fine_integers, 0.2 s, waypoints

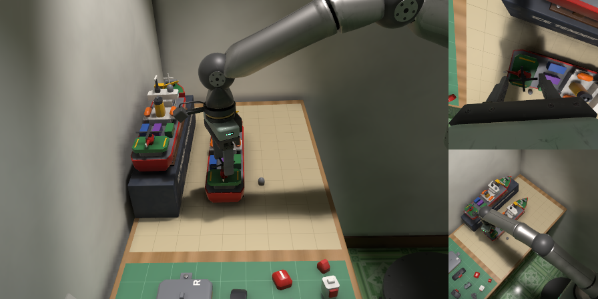R 717 92 113, 0 0 -100, 37 -93 0, 61. Camera 660 850 649, 6 -83 -55, -100 -3 -6
71657,9237,11257,-30850,-5906,22,6092

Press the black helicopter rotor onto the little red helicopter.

71660,9242,11287,-30956,-5299,22,5510
